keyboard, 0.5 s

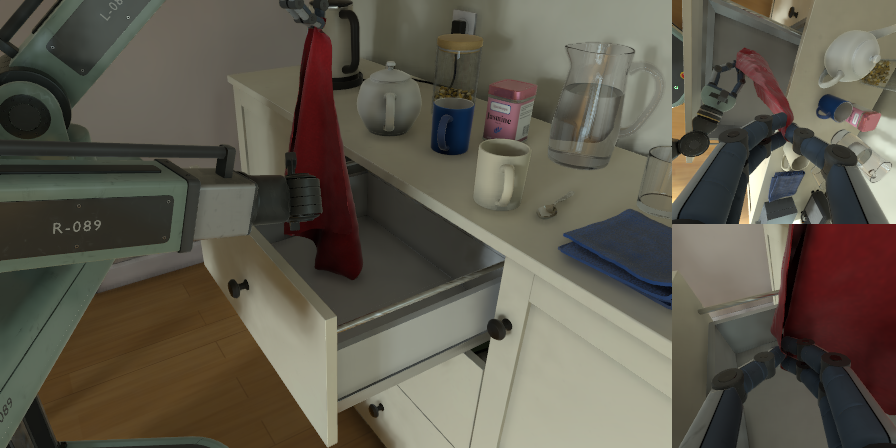R -92 463 881, -16 50 85, 98 0 18, 0, tips 0 -7 147, 12 5 149, -12 4 148. L -34 130 889, 29 94 17, 68 -33 65, 0, tips 0 7 147, 12 -3 148, -12 -4 148. Camera 1225, 0 50 87, 100 0 0

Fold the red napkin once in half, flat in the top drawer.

R> d14 r1 s21 k3 q2 l2 thumb 0 4 -2 index 0 -3 -2 middle 0 -3 -2 L> a3 f3 w7 k4 q13 l2
